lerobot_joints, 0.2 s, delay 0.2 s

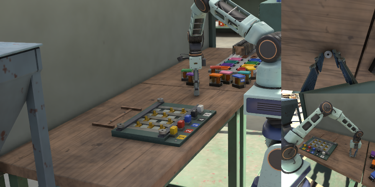R joints 15 56 -33 84 36 51 -81, 493 -335 911, 0 0 -100, 38 -93 0, 37. Torso joints 441. Base. Camera -335 1634 1539, 49 -83 -28, -87 -49 -6
{"j1.pos": 14.6, "j2.pos": 56.3, "j3.pos": -33.1, "j4.pos": 84.1, "j5.pos": 35.7, "j6.pos": 50.7, "j7.pos": -81.2, "grip.pos": 27, "t1.pos": 441.2, "forward.pos": 0.0, "left.pos": 0.0, "turn_left.pos": 0.0}

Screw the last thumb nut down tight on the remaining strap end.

{"j1.pos": 14.8, "j2.pos": 56.8, "j3.pos": -32.8, "j4.pos": 84.0, "j5.pos": 35.9, "j6.pos": 50.1, "j7.pos": -81.3, "grip.pos": 0, "t1.pos": 441.2, "forward.pos": 0.0, "left.pos": 0.0, "turn_left.pos": 0.0}
